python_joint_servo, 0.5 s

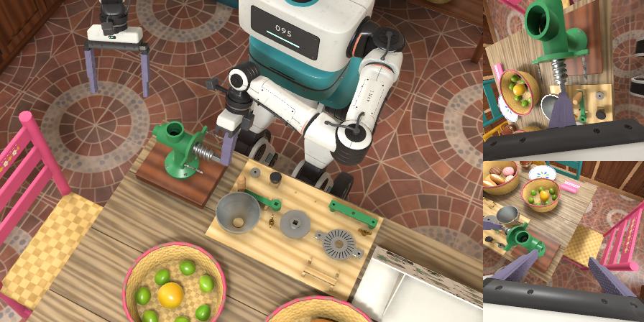R joints 64 61 -26 114 -94 103 18, 477 -293 279, 43 25 -87, 44 -90 -5, 128. L joints 94 16 -85 111 -109 99 9, 451 19 170, 42 5 -90, -90 -9 -43, 0. Torso joints 314. Base. Camera 1127 524 1664, -41 -27 -87, -55 84 -1
right.servo_j([1.109, 1.066, -0.461, 1.983, -1.641, 1.790, 0.313])
right.gripper.move(0.128)
left.servo_j([1.636, 0.274, -1.486, 1.942, -1.911, 1.728, 0.158])
left.gripper.move(0.000)
torso.move(0.314)
base.move(0.000, 0.000, 0.000)

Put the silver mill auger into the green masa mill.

right.servo_j([1.108, 1.066, -0.460, 1.982, -1.640, 1.789, 0.312])
left.servo_j([1.641, 0.141, -1.494, 1.818, -1.918, 1.726, 0.168])
